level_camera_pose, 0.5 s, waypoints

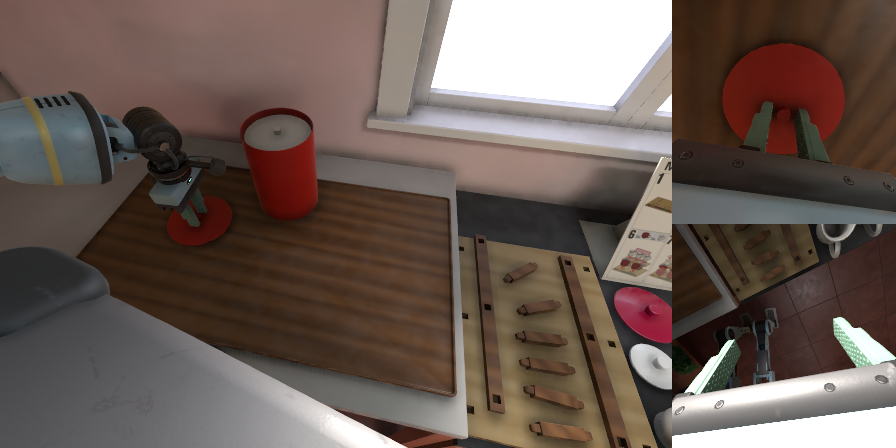R 355 226 -19, 0 100 0, 92 0 -40, 110. L -304 514 430, 0 100 0, -15 0 -99, 28. Base. Head 24 52. Camera 543, 0 79 62, 100 0 0
R589557245500600500592500460110 L424629357500600500485500401028 B500500500 E500500

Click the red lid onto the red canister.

L424629357500600500485500401010 E500499
